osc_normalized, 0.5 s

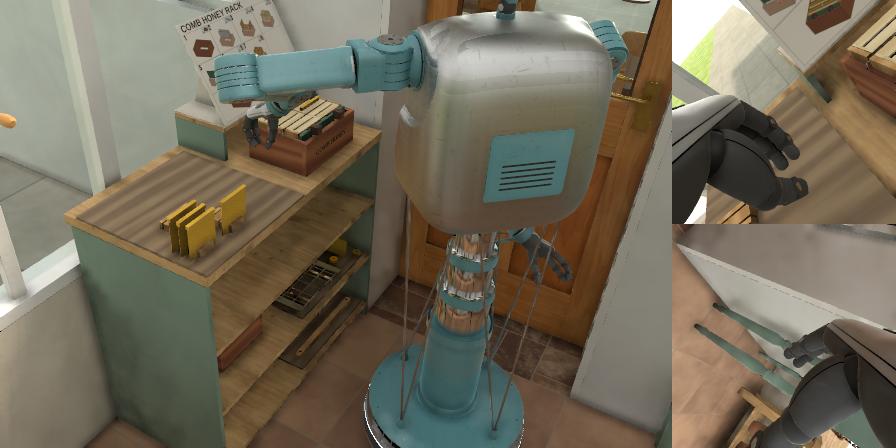R 60 -292 611, -85 -6 -52, 23 -93 -27, 96, tips 15 -12 123, 21 106 124, 4 106 125. L 351 463 962, 4 2 -100, -70 -71 -4, 19, tips 15 -30 125, 24 -64 125, 7 -64 125. Base. Camera -1199 667 1822, 79 -21 -58, -24 -97 3

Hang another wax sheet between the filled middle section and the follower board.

[0.000, 0.000, 0.000, 0.000, 0.000, 0.000, -1.00, 0.000, 0.000, 0.000, 0.000, 0.000, 0.000, 0.000, 0.000, 0.000, -0.632, 0.414, -0.015, 0.005, 0.010, 0.011, 0.61, 0.000, 0.000, 0.000, 0.000, 0.000, 0.000, 0.000, 0.000, 0.000, 0.000, 0.000, 0.000]
